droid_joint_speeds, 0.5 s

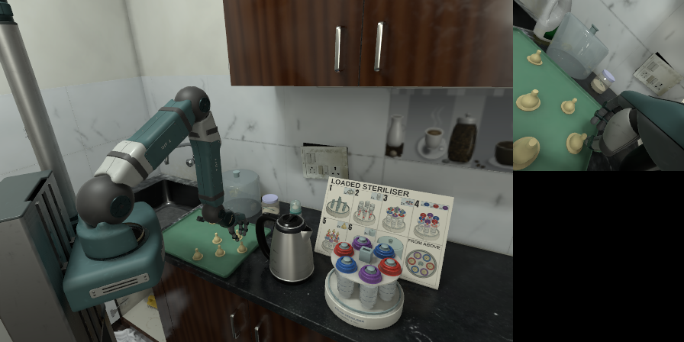R joints -35 56 126 -48 0, 436 282 80, 12 9 -99, 81 57 15, 21, tips 15 29 125, 24 65 125, 6 65 125. Torso joints 805. Base. Camera 164 -662 752, 33 86 -38, 92 -38 -7

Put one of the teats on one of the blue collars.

[0.00, 0.07, -0.04, -0.02, 0.00, 0.78, 0.000, 0.000, 0.000, 0.000, 0.000, 0.000, 0.000, 0.000, 0.000, 0.000, 0.000, 0.000, 0.000]
